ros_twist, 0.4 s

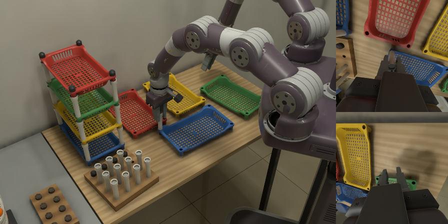R 449 -424 91, 28 16 -94, -29 -92 -25, 25. L 519 -13 104, 3 -1 -100, -46 -89 0, 22. Base. Camera 92 994 1037, 28 -71 -64, -94 -35 -2

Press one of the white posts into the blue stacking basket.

right_twist: {linear: {x: 0.002, y: 0.000, z: -0.001}, angular: {x: 0.00, y: 0.00, z: 0.00}}
right_gripper: {position: 0.025}
left_twist: {linear: {x: 0.011, y: -0.003, z: 0.024}, angular: {x: 0.00, y: 0.01, z: 0.00}}
left_gripper: {position: 0.034}
cmd_vel: {linear: {x: 0.000, y: 0.000}, angular: {z: 0.000}}
